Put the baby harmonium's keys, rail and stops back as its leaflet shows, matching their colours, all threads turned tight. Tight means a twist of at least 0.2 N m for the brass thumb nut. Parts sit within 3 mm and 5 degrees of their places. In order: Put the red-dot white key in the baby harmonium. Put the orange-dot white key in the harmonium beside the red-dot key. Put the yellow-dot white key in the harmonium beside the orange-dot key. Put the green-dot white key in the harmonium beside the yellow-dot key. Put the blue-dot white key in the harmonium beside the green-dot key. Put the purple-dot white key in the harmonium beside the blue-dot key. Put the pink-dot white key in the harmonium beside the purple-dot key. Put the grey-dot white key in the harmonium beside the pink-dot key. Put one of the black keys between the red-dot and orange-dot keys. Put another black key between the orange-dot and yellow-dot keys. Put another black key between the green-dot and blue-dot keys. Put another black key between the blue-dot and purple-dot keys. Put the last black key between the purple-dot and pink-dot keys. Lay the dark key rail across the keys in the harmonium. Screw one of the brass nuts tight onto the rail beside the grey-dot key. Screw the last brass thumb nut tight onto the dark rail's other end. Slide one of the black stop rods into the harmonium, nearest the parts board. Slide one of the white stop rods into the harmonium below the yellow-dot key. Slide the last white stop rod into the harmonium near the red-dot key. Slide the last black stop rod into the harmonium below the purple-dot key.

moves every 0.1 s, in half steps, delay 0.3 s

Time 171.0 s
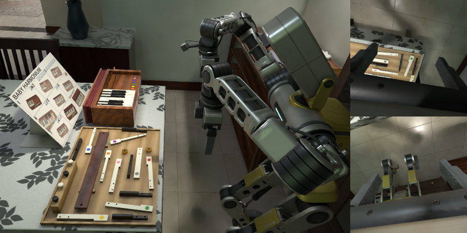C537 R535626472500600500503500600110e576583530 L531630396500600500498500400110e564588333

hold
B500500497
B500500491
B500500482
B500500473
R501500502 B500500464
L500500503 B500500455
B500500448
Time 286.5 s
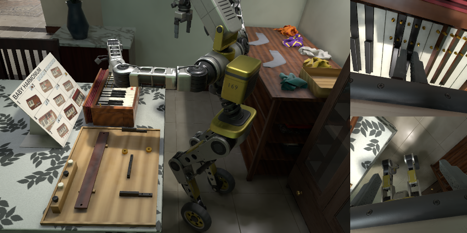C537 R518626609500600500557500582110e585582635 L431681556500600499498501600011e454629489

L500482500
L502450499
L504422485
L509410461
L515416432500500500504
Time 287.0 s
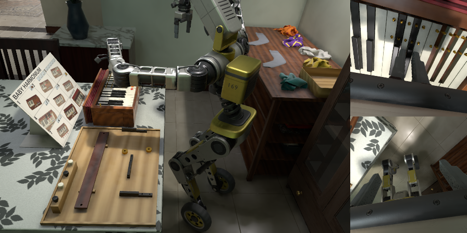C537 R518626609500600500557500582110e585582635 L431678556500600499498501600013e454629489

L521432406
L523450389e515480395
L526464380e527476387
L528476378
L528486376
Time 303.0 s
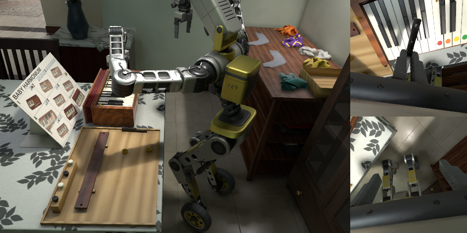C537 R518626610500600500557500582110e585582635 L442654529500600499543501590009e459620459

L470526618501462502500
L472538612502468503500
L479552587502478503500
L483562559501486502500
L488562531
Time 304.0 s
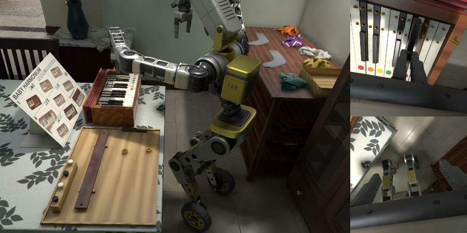C537 R518626609500600500557500582110e585582635 L431673574500600500499500600009e458622507

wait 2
L500502500
L500506500
L500508500
L500508500
L500512500
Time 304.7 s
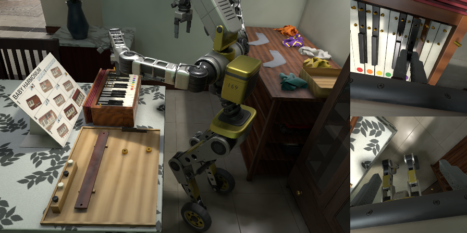C537 R518626609500600500557500582110e585582635 L431673574500600500499500600009e458623507

L500516500
L500518500
L500518500
L500516500
L500514500
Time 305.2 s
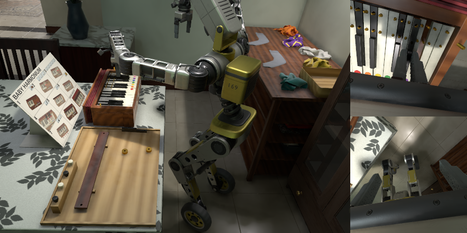C537 R518626609500600500557500582110e585582635 L431677574500600500499500600009e458624507

L500508500
hold
hold
L501500502500500500510
L501500502500500500504
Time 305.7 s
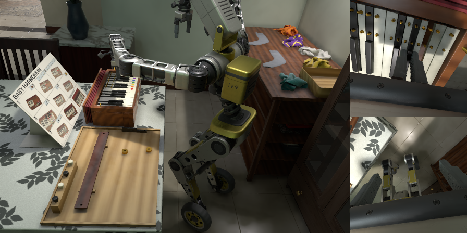C537 R518626609500600500557500582110e585582635 L431680574500600500499500600009e458626507

L500500500
hold
L500482500
L500450500
L502416496500510500500
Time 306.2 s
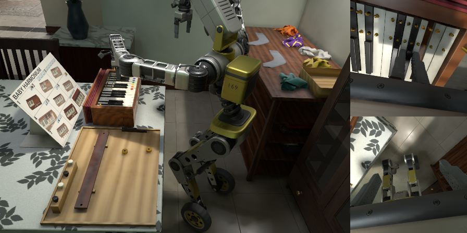C537 R518626609500600500557500582110e585582635 L431680574500600500499500600013e458626507

L505392486503528500500
L509388471504546499504
L515396457506562501500
L520412446506572501500
L522428435505576504500
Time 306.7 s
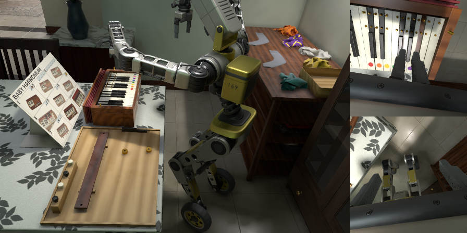C537 R518626610500600500557500582110e585582635 L432660572500600501514499599013e458618505

L525442425505578504500e498472415
L529456417505576504500e502478407
L531472410506576505500
L532486408506576505500
L532496408506576505500
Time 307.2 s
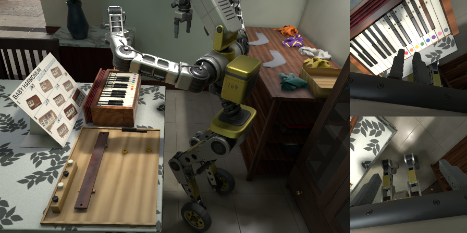C537 R518626610500600500557500582110e585582635 L438639554499600508575496566017e457609487

L533508406506576508500
L532518408504576509500
L530528409504576509500
L530538412505576511500
L529544414505576511500
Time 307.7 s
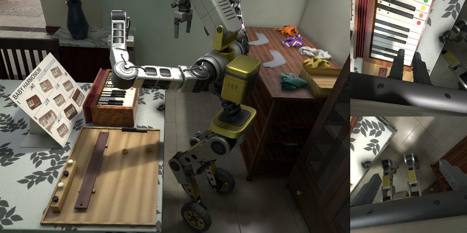C537 R518626610500600500557500582110e585582635 L448637529499599514600501499017e460613460

L528552420507576513500
L528560426507576513500
L524566431506576515500
L521572438507576517500
L520584446506574518500
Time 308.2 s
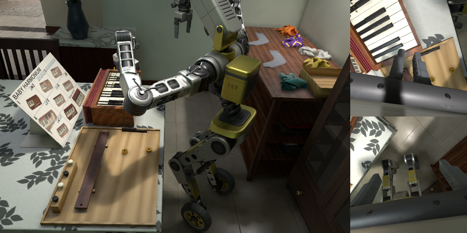C537 R518626609500600500557500582110e585582635 L456649506500598521573514434017e475623434

Re500500500 L516598454506570518500e580508457
L513610463505558514500e560504471
L507616475503538510500e535496484
L505608486502520506500e511498495
L501586494500508503500
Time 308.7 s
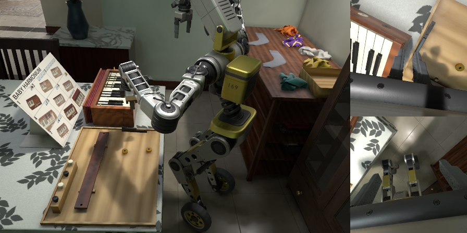C537 R518626609500600500557500582110e585582635 L461673491500596527512527404017e499626417

L499556498
L500524500
hold
hold
L500512500
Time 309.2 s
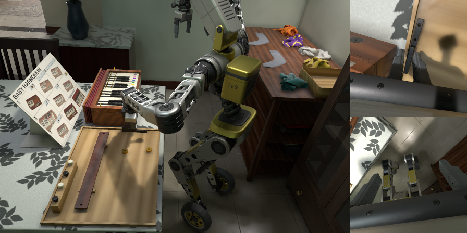C537 R518626609500600500557500582110e585582635 L462696488501596527497527404017e502626415

L500524500
L500524500
L500516500
hold
hold
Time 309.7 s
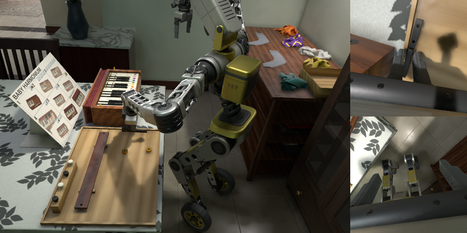C537 R518626609500600500557500582110e585582635 L462699488500596527498527404017e501626416

L500500500
hold
L500500500500502500483
hold
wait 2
L500494500
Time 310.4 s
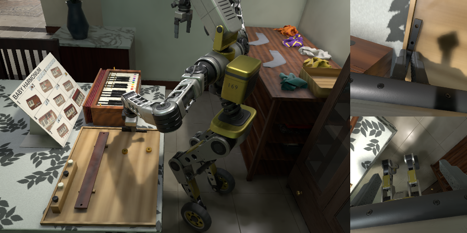C537 R518626609500600500557500582110e585582635 L462701488501596527497527404009e500626416

L500466500
L500432500
L500402500
L498388504500498497500e508510497
L494386519499486496500e476514508
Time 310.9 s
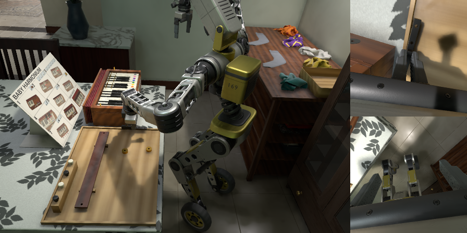C537 R518626609500600500557500582110e585582635 L462695488501596527497527404009e501625416

L488392538497472492500
L483406555493454487500
L478422568491438484500
L476438572490430483500
L477448571490428483500
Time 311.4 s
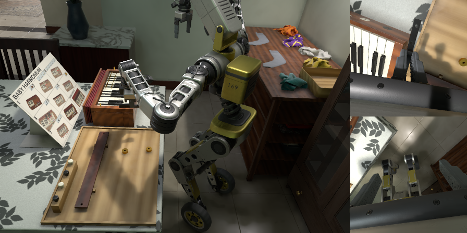C537 R518626609500600500557500582110e585582635 L461666493500597526513526404009e498627417

L477456571491426487500
L477460574490426490500
L475466575490426490500e442474587
L474470576490426490500e451470590
L475472578491424491500e461466590
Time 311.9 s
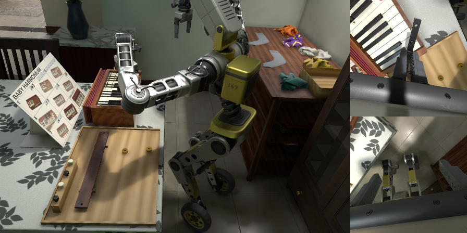C537 R518626609500600500557500582110e585582635 L454650513501599516573511433009e472623436

L475476578491424494500e470466588
L475482578490426497500e481458586
L474488580490426497500e489456587
L474492580492426499500e496454590
L474496580490426500500e503462592
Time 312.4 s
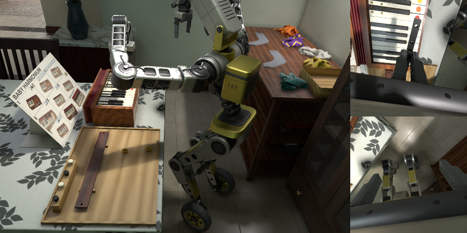C537 R518626609500600500557500582110e585582635 L447642534501600507600499497009e459615462

L473504582491424501500
L472512580492424503500
L472522577491426504500
L475534575492426506500
L477550571491426509500
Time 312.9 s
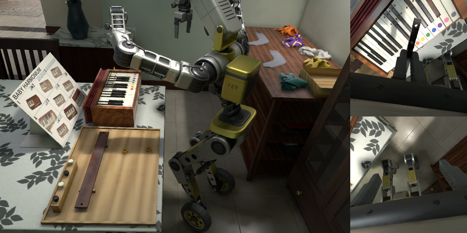C537 R518626610500600500557500582110e585582635 L439642557501600497577501564009e458604488

L477566564491428509500
L480588551493438507500
L485602538495452506500
L491594521496472505500
L496574508500488503500
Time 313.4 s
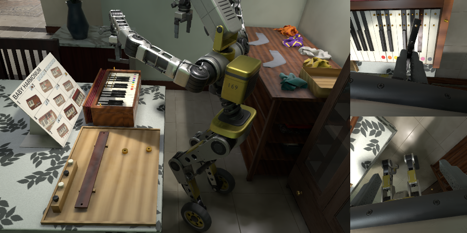C537 R518626610500600500557500582110e585582635 L433654576500599488518512598009e464608516

L498540501
hold
L499500498500500500500
L500500500
hold
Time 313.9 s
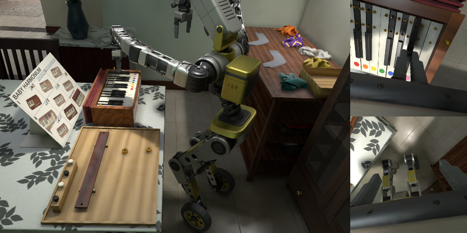C537 R518626609500600500557500582110e585582635 L431673580500599486499514599009e466619524

L500504500
L500510500502500499500
L500510500
L500508500
L501510502
L500516500
L500518500
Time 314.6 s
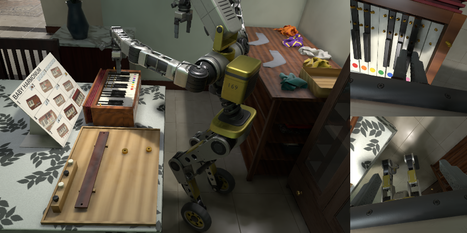C537 R518626609500600500557500582110e585582635 L431674580500599487499513599009e466620524

L500518500
L500516500
L500514500
L500512500
hold
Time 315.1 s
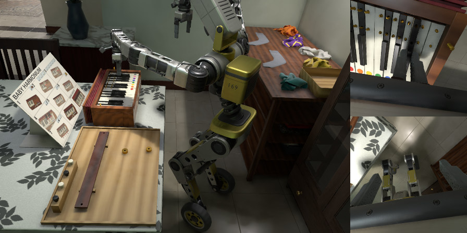C537 R518626610500600500557500582110e585582635 L431678580500599487499513599009e466621524

hold
L500506500499500498510
L500502500499500498504
L500498500
hold
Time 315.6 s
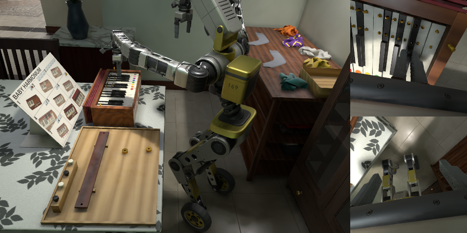C537 R519626609500600500557500582110e585582635 L431679580500599487499513599009e466622524

L500496500
hold
hold
hold
hold
hold
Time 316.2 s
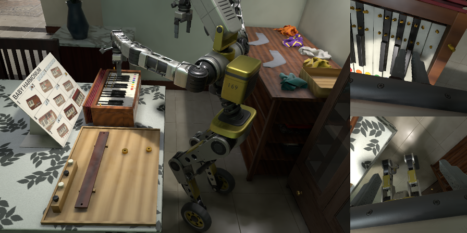C537 R518626609500600500557500582110e585582635 L431679580500599486499514599013e466622524

L500494500
L500486500
L500472497
L500462493
L499460478500502500500
L501462460502506499540
L498462425502514496540
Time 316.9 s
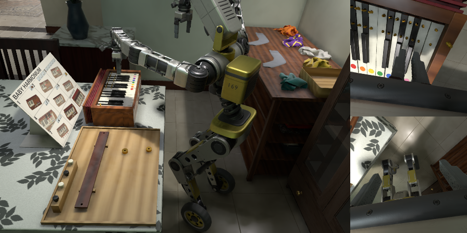C537 R518626610500600500557500582110e585582635 L431674580500599486499514599013e466620524

L496462396502522496540
L497468381502532496510
L498476378503540493500
L498482378503542493500e494492373
L498486378504542495500e505494378
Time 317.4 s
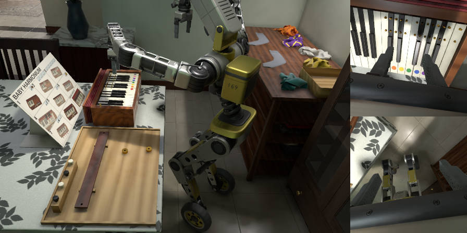C537 R518626609500600500557500582110e585582635 L431664561500599488512512599056e458613504

L497490376502542496500
L496492375501544494500
L497492376501544494500
L497494376502542496500
L497496376503542498500
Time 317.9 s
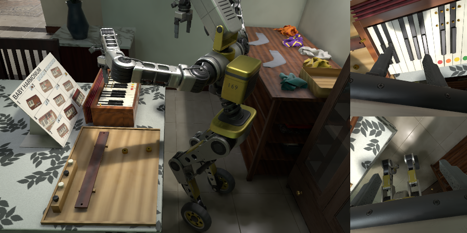C537 R518626609500600500557500582110e585582635 L430659527499600492550508586056e458612468

L497496376502542496500
L497498376502542496500
L498500378503542498500
L496500379503544498500
L495502378502544499500
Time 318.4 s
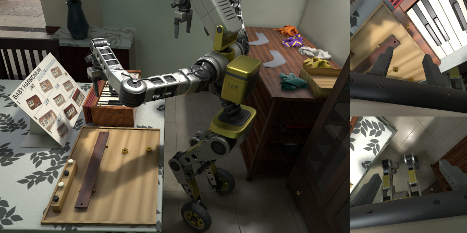C537 R518626610500600500557500582110e585582635 L430658489500600495583503556056e473620436

L497504376502542499500
L498506378502542499500
L496508379502538499500
L496512382502532499500e538524480
L498516395500520500500e527522486
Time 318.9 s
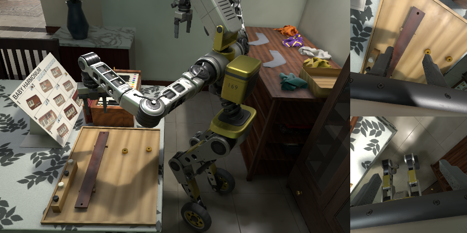C537 R518626609500600500557500582110e585582635 L429658458500600499597501522056e486627424

L499518417500510500500
L498512452
L498508484498502501500
L499514498
L498522501
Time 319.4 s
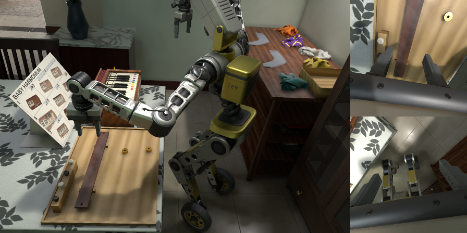C537 R518626609500600500557500582110e585582635 L429662430500600501600500502056e496632418

L500516500
hold
hold
hold
L500538503
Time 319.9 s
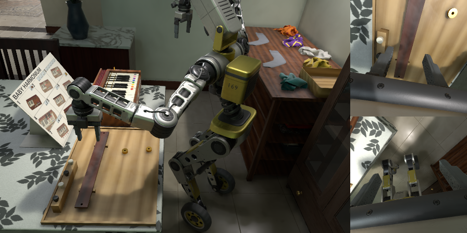C537 R518626609500600500557500582110e585582635 L429666429500600500600500501056e497633418

L499576506
L500590503e514510495
L501588502e508510497
L498588501e506506498
L500586500e500502500
L500564500e500498500
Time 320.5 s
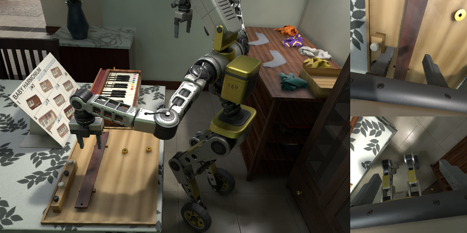C537 R518626609500600500557500582110e585582635 L429679430500600500600500501056e499634417

L500542500e494500502
L500526500e498502501
L500516500
hold
hold
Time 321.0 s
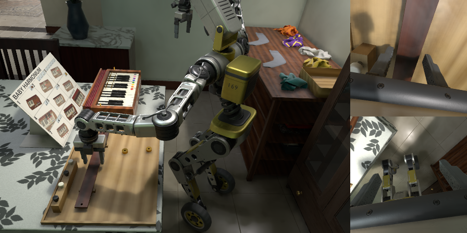C537 R518626609500600500557500582110e585582635 L429699430500600500600500501056e499634417

hold
L500500500500500500460
L500500500500500500460
L500500500500500500460
L500500500500500500490
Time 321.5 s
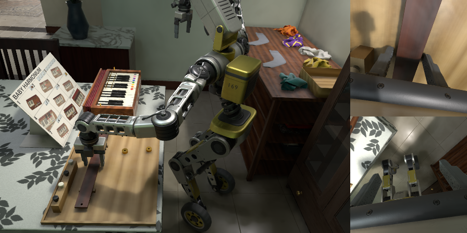C537 R518626609500600500557500582110e585582635 L429701430500600500600500501056e499635417

L500480500500500500490
L500444500500500500490
L498410501
L501388502e494500502
L502384506e485500506
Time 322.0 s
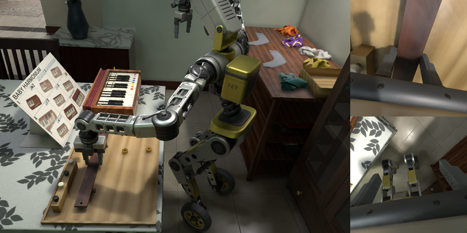C537 R518626609500600500557500582110e585582635 L429698430500600500600500501043e500635417

L499396516
L497410540
L496420572
L496432600
L493448614
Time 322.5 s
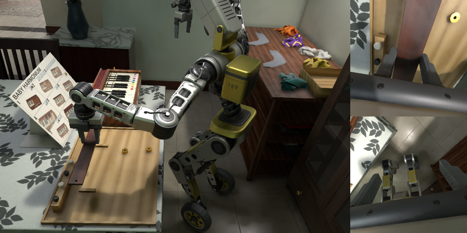C537 R518626609500600500557500582110e585582635 L429669433499600500600501501043e498634417

L493462619
L493472624
L494480625
L493486626
L494490628e444464566
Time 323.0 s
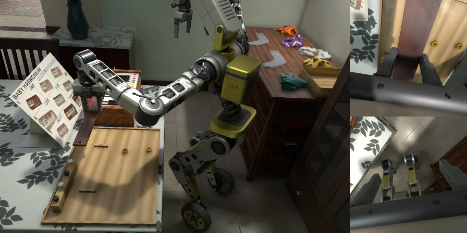C537 R518626609500600500557500582110e585582635 L427654462500600499600500501043e485626425

L494494628e449464569
L493500626e450468578
L493508626
L493512626
L494516625
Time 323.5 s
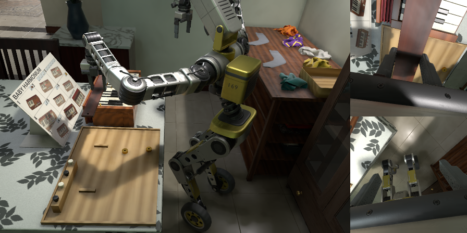C537 R518626609500600500557500582110e585582635 L425651501500600499600500501043e467615446

L493526624
L494538621
L494548604
L494556576
L494556546
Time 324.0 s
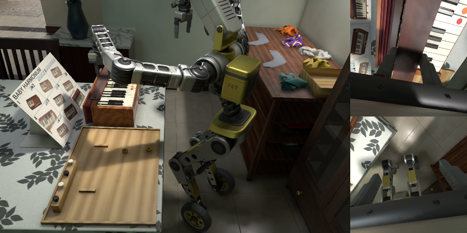C537 R518626609500600500557500582110e585582635 L423658536500600499600500501043e457613473

L497550520e497514517
L498536504
hold
hold
hold
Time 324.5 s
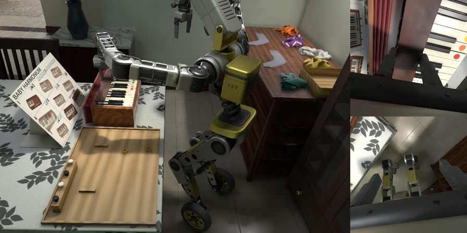C537 R518626610500600500557500582110e585582635 L422671547500600500600500501043e455617483

L500502500
L500504500
L500506500
L500506500
L499508498
L500510500
